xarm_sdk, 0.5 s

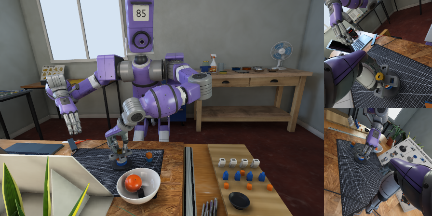R 416 -258 171, 0 -1 -100, 70 71 -1, 96, tips 15 -12 123, 21 106 124, 4 106 125, -13 107 122. L 471 -38 89, 0 0 -100, 32 95 0, 20, tips 16 -28 124, 24 -63 125, 6 -62 125, -10 -42 56. Base. Camera 1081 223 479, -94 -11 -32, -11 99 -4
right.set_servo_cartesian([416.3, -257.9, 170.6, -179.7, 0.2, 135.4])
right.set_gripper_position(850)
right.move_thumb(15.1, -12.1, 123.0)
right.move_index(21.1, 105.7, 124.2)
right.move_middle(4.0, 106.4, 125.3)
right.move_ring(-12.5, 106.8, 121.6)
left.set_servo_cartesian([470.9, -38.5, 89.1, 179.9, -0.2, 161.0])
left.set_gripper_position(174)
left.move_thumb(15.7, -27.7, 124.4)
left.move_index(23.8, -63.0, 125.3)
left.move_middle(6.0, -61.6, 125.0)
left.move_ring(-10.0, -42.4, 56.0)
base.move(0.0, 0.0, 0.0)

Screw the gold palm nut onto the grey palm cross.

right.set_servo_cartesian([416.4, -258.2, 170.9, -179.7, 0.2, 135.4])
right.move_thumb(14.9, -12.0, 123.1)
right.move_index(21.1, 105.6, 124.3)
right.move_middle(3.9, 106.3, 125.3)
right.move_ring(-12.6, 106.7, 121.6)
left.set_servo_cartesian([469.3, -38.2, 88.5, 179.9, -0.4, 103.9])
left.set_gripper_position(42)
left.move_thumb(16.0, -39.5, 121.4)
left.move_index(22.8, -56.4, 123.4)
left.move_middle(5.9, -57.0, 123.2)
left.move_ring(-9.9, -41.7, 56.4)
